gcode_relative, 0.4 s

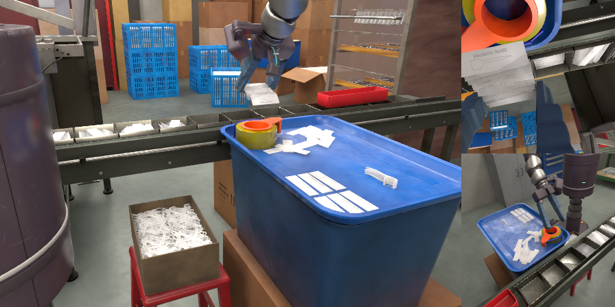R 702 -157 866, 45 52 -73, -71 70 6, 81. Camera -233 -494 1056, 86 34 -37, 37 -93 1

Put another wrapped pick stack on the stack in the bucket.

G91 G1 X23.4 Y87.4 Z-6.0 A4.5 B-4.6 C0.0 S79.2
